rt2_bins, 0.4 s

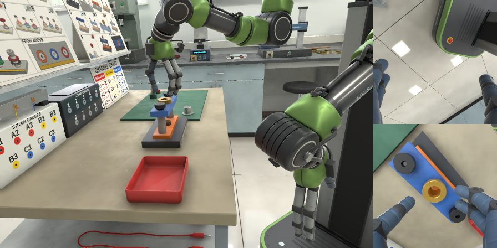R 540 -317 948, 1 0 -100, -23 97 0, 58, tips 0 -38 146, 12 37 147, -12 37 147. L 418 116 740, -30 7 -95, -94 -19 28, 126, tips 0 75 145, 12 -74 147, -12 -74 147. Base. Camera 884 341 1114, -50 -79 -36, -83 55 -5

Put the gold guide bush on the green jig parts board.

0 128 127 124 127 128 128 138 128 128 128 128 128 128 128 128 128 128 128 128 128 128 128 0 128 128 128 128 128 128 128 128 128 128 128 128
